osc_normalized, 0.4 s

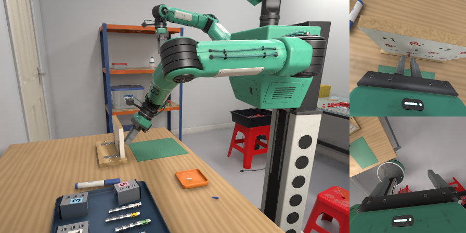R 443 -443 417, 0 0 -100, 0 -100 0, 110. L 632 -3 56, 59 13 -80, 21 -98 0, 16. Base. Camera 588 904 406, -16 -95 -26, -99 17 1

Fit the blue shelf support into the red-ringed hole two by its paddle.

[0.000, 0.000, 0.000, 0.000, 0.000, 0.000, -1.00, -0.262, 0.212, 0.121, -0.053, 0.113, 0.441, 0.46, 0.000, 0.000, 0.000]
